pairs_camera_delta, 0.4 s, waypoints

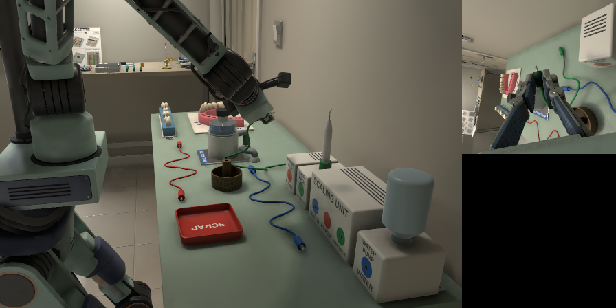R 81 -96 971, 31 15 94, 46 84 -29, 14. Base. Camera 450, 0 -94 -35

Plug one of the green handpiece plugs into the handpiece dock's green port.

position x=+7 y=+63 z=-56 rotation rx=+8.0 ry=+2.0 rz=+10.7 grip=-14 | base forward=+0 left=+0 turn_left=+0.0
